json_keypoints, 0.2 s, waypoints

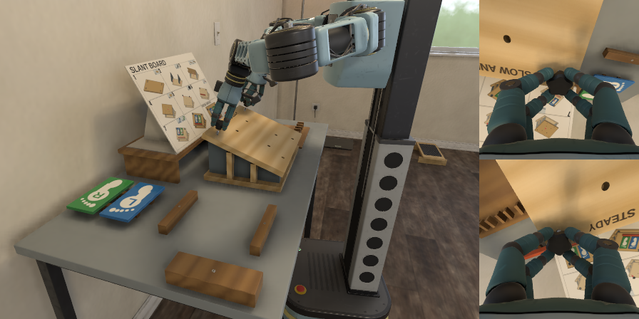R 392 -122 198, 34 -6 -94, 51 85 13, 14, tips 19 -15 130, 19 15 130, -19 13 129, -19 -15 130. L 443 163 197, 34 -6 -94, 1 100 -6, 13, tips 19 14 130, 19 -15 130, -19 -14 130, -19 16 130. Base. Camera 249 1072 499, 13 -90 -42, -99 -15 0
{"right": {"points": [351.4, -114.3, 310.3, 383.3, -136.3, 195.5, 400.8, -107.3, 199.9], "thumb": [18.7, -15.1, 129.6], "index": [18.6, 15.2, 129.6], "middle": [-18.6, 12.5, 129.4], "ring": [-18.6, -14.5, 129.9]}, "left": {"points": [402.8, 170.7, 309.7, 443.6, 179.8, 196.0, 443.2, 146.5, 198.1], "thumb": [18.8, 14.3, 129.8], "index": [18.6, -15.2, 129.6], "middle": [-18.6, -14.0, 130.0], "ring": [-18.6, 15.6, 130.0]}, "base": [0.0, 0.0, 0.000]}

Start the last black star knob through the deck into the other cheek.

{"right": {"points": [353.1, -114.9, 303.4, 388.6, -130.9, 189.4, 398.9, -113.9, 192.0], "thumb": [17.3, -5.0, 125.6], "index": [20.6, -5.7, 119.6], "middle": [-16.6, -3.3, 121.6], "ring": [-16.6, 6.5, 119.9]}, "left": {"points": [404.8, 170.4, 302.7, 445.6, 172.9, 189.4, 445.4, 152.9, 190.6], "thumb": [17.9, 7.5, 127.4], "index": [20.6, -0.3, 123.6], "middle": [-16.6, -2.3, 124.9], "ring": [-16.6, 1.2, 123.9]}, "base": [0.1, 0.2, 0.000]}
